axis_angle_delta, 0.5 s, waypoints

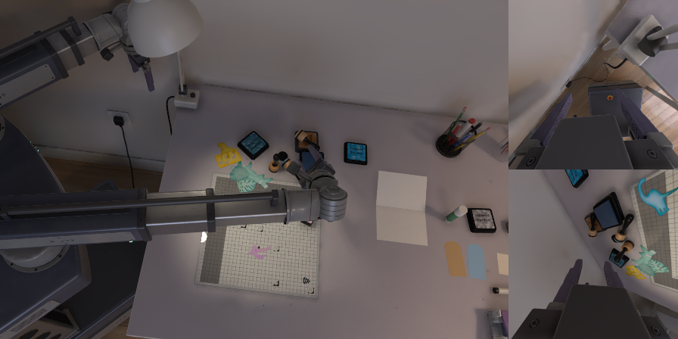R 686 -366 907, 43 67 -60, -79 -4 -61, 40. L 509 170 813, 0 0 -100, 0 -100 0, 80. Camera 214 -630 1850, 32 30 -90, 78 -63 7

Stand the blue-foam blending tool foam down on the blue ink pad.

right position: 0.0 0.1 -5.8
left position: 0.0 0.1 -5.8
